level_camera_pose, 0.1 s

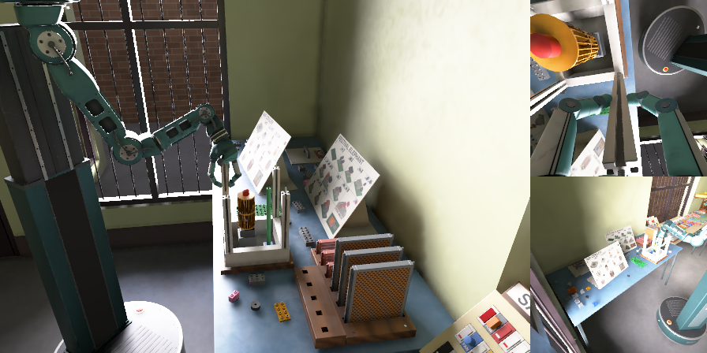R -140 579 1121, -1 100 2, -86 -2 52, 20, tips 0 -19 151, 18 10 151, -14 8 151. Base. Camera 1565, 0 44 90, 100 1 0
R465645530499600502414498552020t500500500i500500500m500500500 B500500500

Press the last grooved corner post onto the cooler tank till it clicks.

R465646530499600502414498552005t502522487i472477476m519493489
